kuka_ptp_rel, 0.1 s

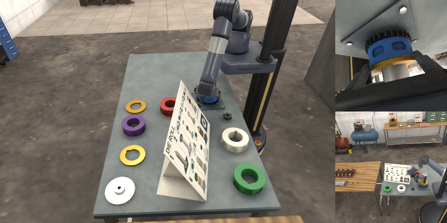R joints -60 71 71 -10 86 -8, 269 286 85, -22 -73 -65, 96 -29 1, 106. Torso joints 576. Base. Camera 495 1277 815, 0 -76 -65, -100 3 -4

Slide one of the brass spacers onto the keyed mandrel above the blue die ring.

PTP_REL {A1 -0.12, A2 0.57, A3 -1.25, A4 0.04, A5 0.97, A6 -0.15}
GRIP(110.0)
